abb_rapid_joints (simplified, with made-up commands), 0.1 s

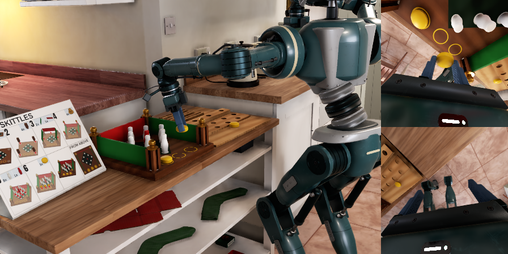R joints 120 41 -93 108 -63 98 -112, 389 -150 1049, 0 0 -100, 0 -100 0, 110. L joints 84 125 -92 109 -79 94 39, 142 552 855, -14 -22 -97, 83 -56 0, 39. Torso joints 306. Base. Camera -1144 1167 1295, 85 -43 -30, -46 -89 -4
T_ROB_R: MoveAbsJ [120.0,41.2,-93.3,108.3,-63.2,98.4,-111.5], v10, fine, tool0;
T_ROB_R: g_MoveTo 110.0;
T_ROB_L: MoveAbsJ [84.5,124.6,-92.5,108.7,-79.5,93.8,39.4], v10, fine, tool0;
T_ROB_L: g_MoveTo 39.1;
Set_torso [306.2];
Set_base [0.0,0.0,0.0];

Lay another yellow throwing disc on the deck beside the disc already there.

T_ROB_L: MoveAbsJ [83.9,124.1,-97.4,104.7,-81.1,88.9,35.5], v300, fine, tool0;
T_ROB_L: g_MoveTo 33.2;
